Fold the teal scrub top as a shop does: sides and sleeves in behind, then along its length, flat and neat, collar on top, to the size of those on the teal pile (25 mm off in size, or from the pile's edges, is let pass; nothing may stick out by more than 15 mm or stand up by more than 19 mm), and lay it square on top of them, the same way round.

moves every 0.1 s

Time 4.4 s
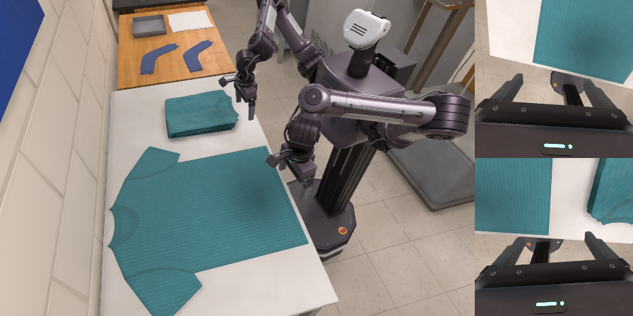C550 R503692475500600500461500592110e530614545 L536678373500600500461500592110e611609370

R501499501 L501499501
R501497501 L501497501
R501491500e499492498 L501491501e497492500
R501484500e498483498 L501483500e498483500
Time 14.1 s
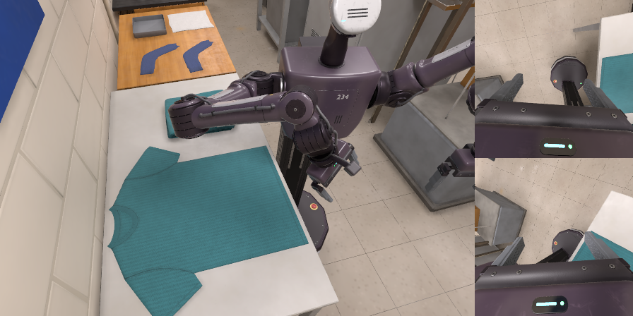C550 R566656360557582504440545434110e464625389 L630652350500600500400500500110e663584418

R505478491493495483500e493536497
R499478488493496483500e494537499
R493478484493499484500e495536501
R488479482492501484500e494537505
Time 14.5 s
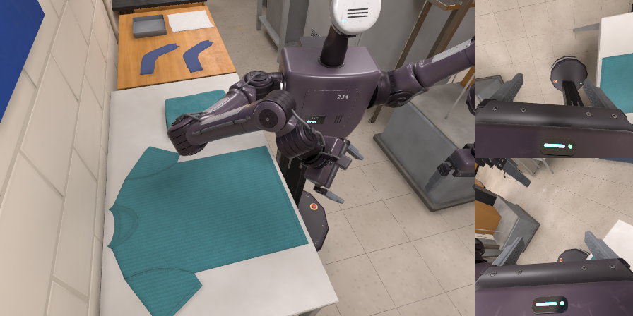C550 R566647354575566500456550426110e461641388 L630653350500600500400500500110e663584418

R482480479491503484500e493535507
R478484476490505486500e494533509
R479490471487507488500e497535510
R486499464481509491500e502537508
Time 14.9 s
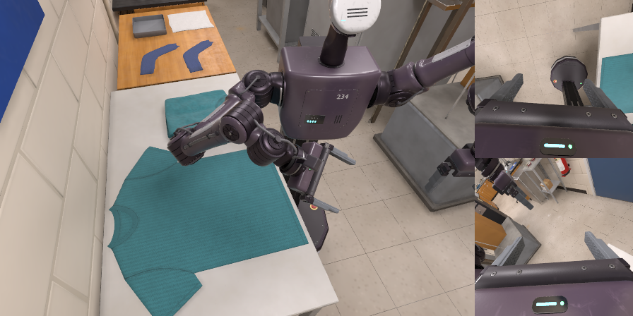C550 R557640342587547484461546420110e458657393 L630652350500600500400500500110e663584418

R495505458475512495500e508537505
R499509456474515499500e512537504
R498511458475517502500e514536505
R492511462478519504500e514535507
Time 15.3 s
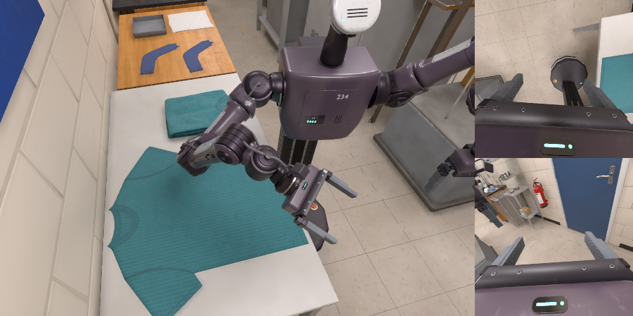C550 R554644323581533452445516418110e463673395 L630653350500600500400500500110e663584418

R484512466481521505500e515534510
R477514469485522506500e515533512
R470515473489524507500e515531514
R464513479491525509500e513527514
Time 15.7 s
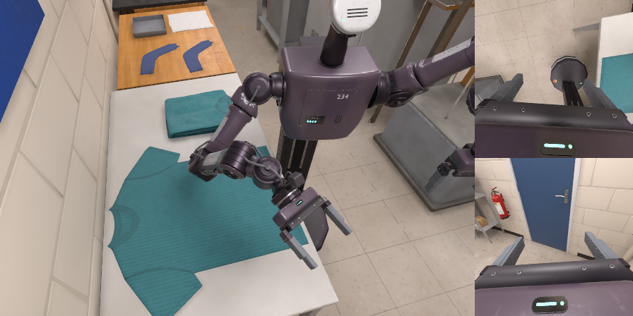C550 R543651308557525422420493440110e468687401 L630652350500600500400500500110e663584418

R461508485493525509500e511520511
R460499491495525509500e508513507
R460490497496525508500e505505502
R459483502496525506500e502501500
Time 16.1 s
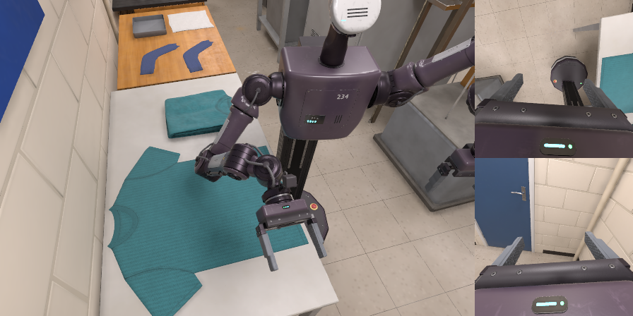C550 R527652304525524406407479470110e471693405 L630652350500600500400500500110e663584418

R455484505498525503500e501501500
R441496506502528500500e500504505
R419519504508531496500e499510515
R403539504513532490500e499513521
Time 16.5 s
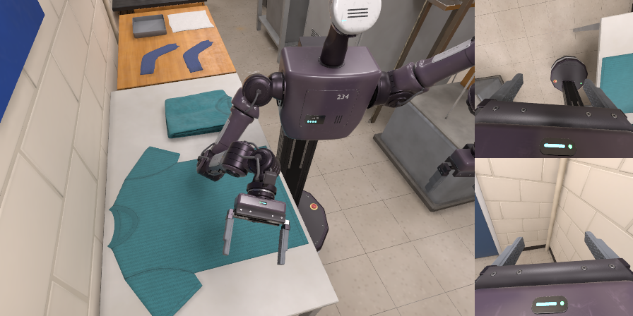C550 R497653305479529406404476514110e473697409 L630653350500600500400500500110e663584418

R397549509514533485500e498511522
R400551518513533482500e497509519
R410550527511533482500e496505516
R422547534510532482500e495503514
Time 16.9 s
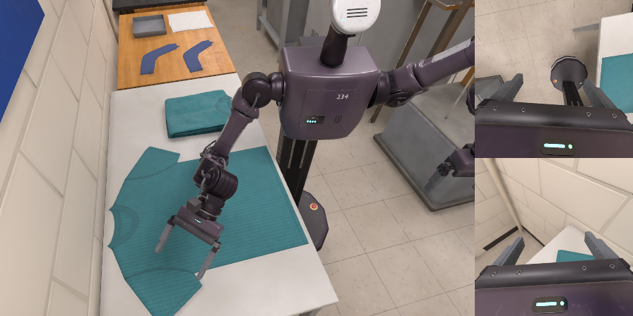C550 R454676313450555433417492556110e473702418 L630652350500600500400500500110e663584418

R433544538509530483500e496503512
R445541540508527484500e496502510
R455537540507524485500e496501509
R465534538507522487500e497500508
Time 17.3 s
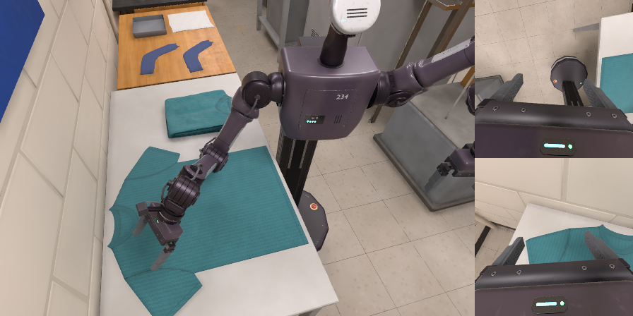C550 R428695331445575464445501584110e473705424 L630652350500600500400500500110e663584418

R473530534506519489500e497500507
R479524530504516490500e498500506
R484520526503513492500
R489515522503510494500
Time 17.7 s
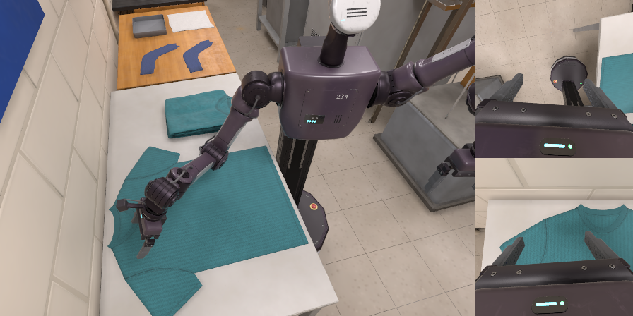C550 R418707344451585483468501595110e473705427 L630652350500600500400500500110e663584418

R493511517502508495500
R497506511502505497500
R499502505501502499500
hold
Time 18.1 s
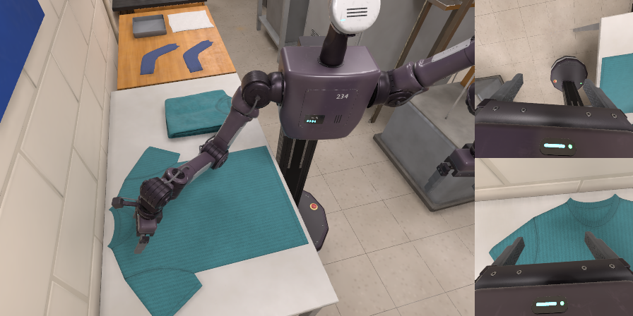C550 R415711349454588489476500597110e473705428 L630652350500600500400500500110e663584418

hold
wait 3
R501498502
hold
R502498501
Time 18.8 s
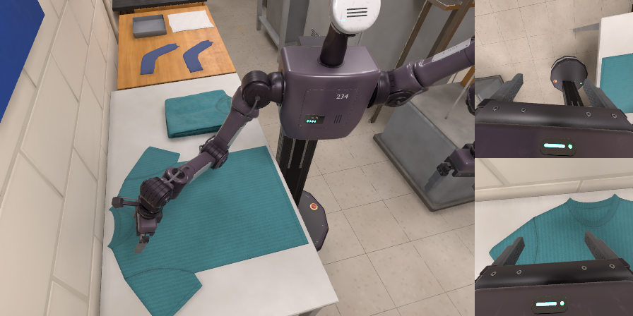C550 R415710350454588489476500597110e473706428 L630652350500600500400500500110e663584418

hold
hold
hold
L502500501
L506499502499499500500
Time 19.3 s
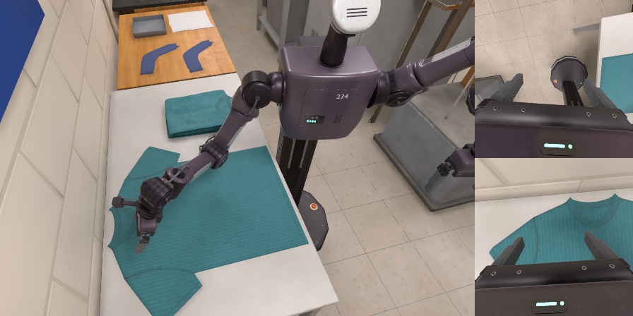C550 R416710349454588489476500597110e473705428 L630653350500600500400500500110e663584418

L511498502498497501500
L516498503498496501500
L520498504497496501500
L524498504496495501500e511504514
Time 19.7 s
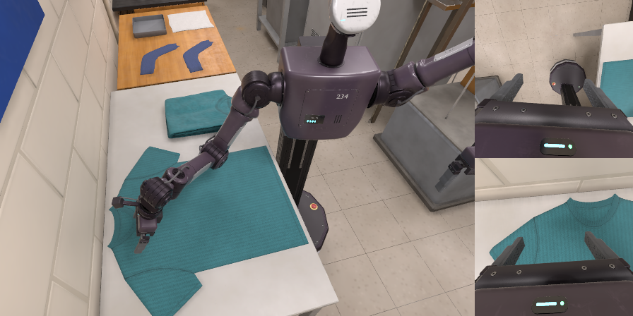C550 R416710349454588489476500597110e473705428 L637652350499600496400498494110e667586422

L528499505496493502500e512505517
L530500507496492503500e516508519
L531503509495492503500e520512520
L531506510495492504500e521515521
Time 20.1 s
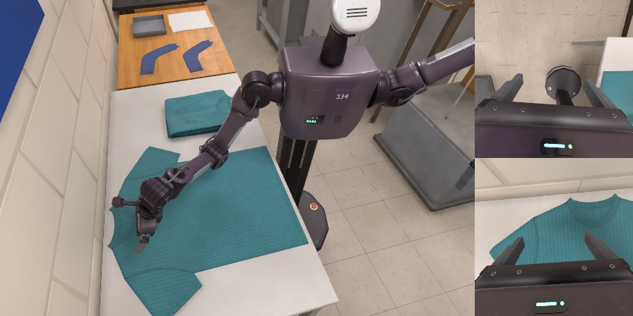C550 R416710349454588489476500597110e473706428 L650653353495599489402493483110e675590431

L530509511496492505500e522519521
L527513511496493506500e522524521
L522518510495494507500e523529520
L516522509495494508500e522532518
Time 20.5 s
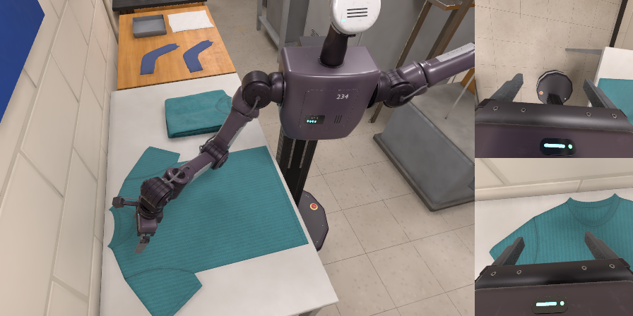C550 R416710349454588489476500597110e473706428 L661659357486597481406481473110e686601441

L508525508496495508500e521536514
L499528506496498509500e519540508
L490530502496500510500e517542505
L481530498496502511500e514544498
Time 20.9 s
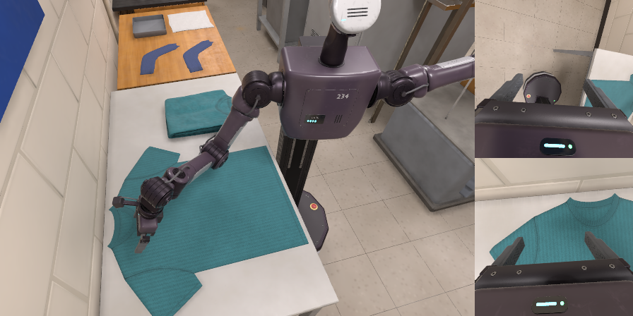C550 R416710349454588489476500597110e473706428 L659672358472593475410465473110e695619447

L472530494497505512500e512547490
L463530490497507512500e509548482
L455529488496510511500e504547477
L447525488496512511500e501546471
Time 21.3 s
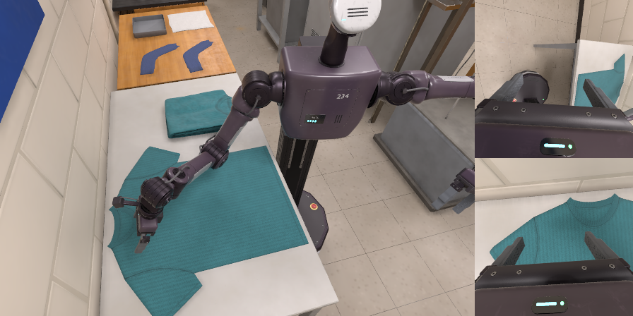C550 R416710349454588489476500597110e473705428 L642686353452585476416448486110e699640440

R499500502 L440521490496514510500e496541465
L432515491495517508500e491535460
L427512495495518507500e486531455
L425507499494519505500e481525452
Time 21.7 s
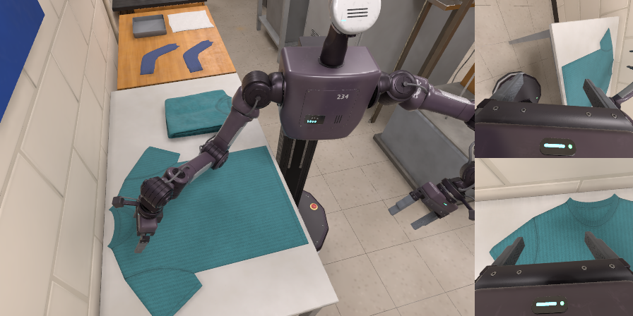C550 R416710349454588489476500597110e473706428 L611692349437576485422438511110e695656423

R500500501 L424505504494520503500e477517450
L426503510493521501500e474511451
L429502516492521499500e471503452
L435503521492521497500e469495454
